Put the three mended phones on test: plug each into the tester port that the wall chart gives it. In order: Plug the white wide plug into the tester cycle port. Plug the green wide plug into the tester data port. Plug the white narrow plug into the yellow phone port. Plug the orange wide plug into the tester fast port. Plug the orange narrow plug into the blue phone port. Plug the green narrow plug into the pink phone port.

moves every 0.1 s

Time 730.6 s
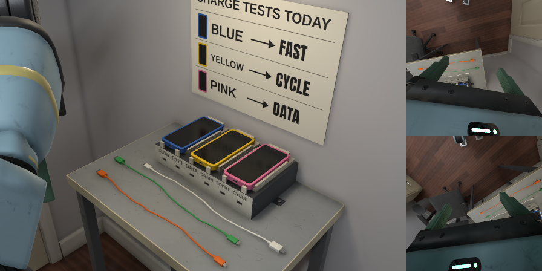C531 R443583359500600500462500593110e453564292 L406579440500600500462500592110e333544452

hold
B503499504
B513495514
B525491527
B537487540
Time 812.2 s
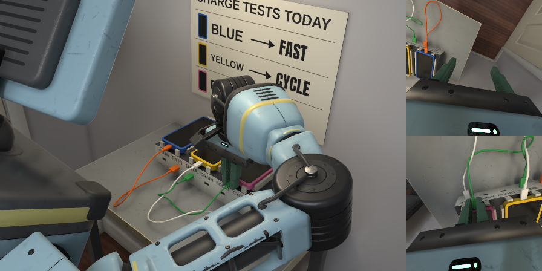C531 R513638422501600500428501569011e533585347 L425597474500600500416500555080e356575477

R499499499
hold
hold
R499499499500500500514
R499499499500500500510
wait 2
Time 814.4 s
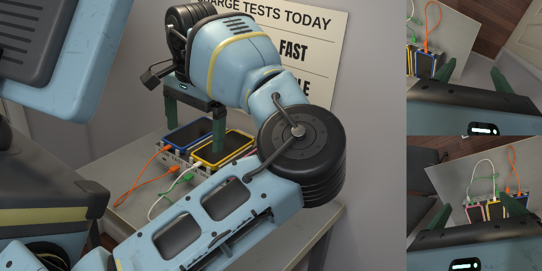C531 R494602412501600500428501569110e527566345 L425597474500600500416500555080e355574477

hold
hold
hold
hold
hold
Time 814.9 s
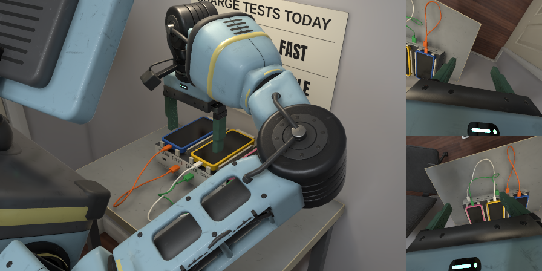C531 R494602412501600500428501569110e527566345 L425597474500600500416500555080e355574477

hold
hold
hold
hold
hold
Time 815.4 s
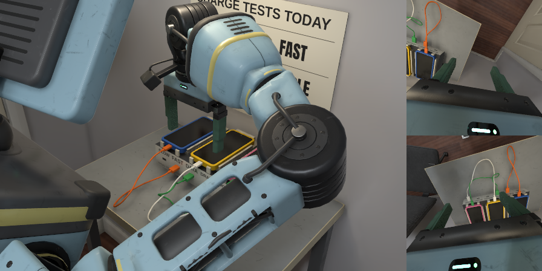C531 R494602412501600500428501569110e527566345 L425597474500600500416500555080e355574477

done
